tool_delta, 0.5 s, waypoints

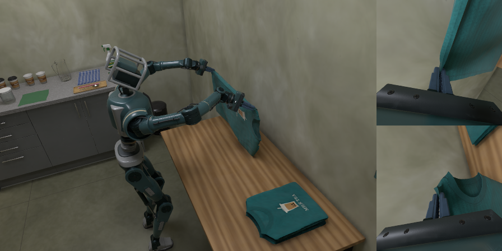R 287 884 1432, 89 41 -21, -44 88 -15, 4. L 97 880 2001, 84 46 28, -44 89 -15, 3. Base. Camera 2095, -5 56 83, 100 10 0

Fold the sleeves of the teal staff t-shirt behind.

R517600467481500490499 L499600462479500500497 B500500500
